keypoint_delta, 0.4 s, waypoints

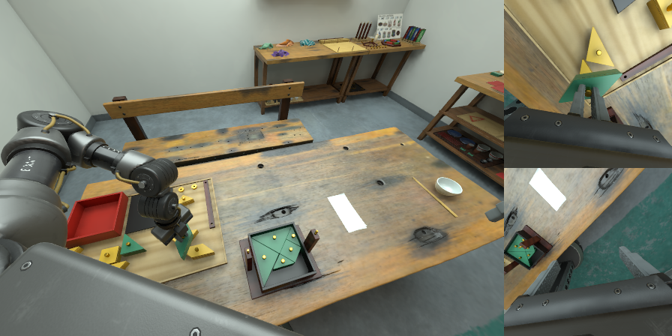R 549 340 162, 0 100 0, 96 0 -28, 110. L -239 624 249, 0 100 0, 53 0 85, 13. Base. Head 16 48. Camera 1549, 0 74 67, 100 0 0

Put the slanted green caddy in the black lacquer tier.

R501500499499499501499500501 L647434485500501482500500517 B500500500
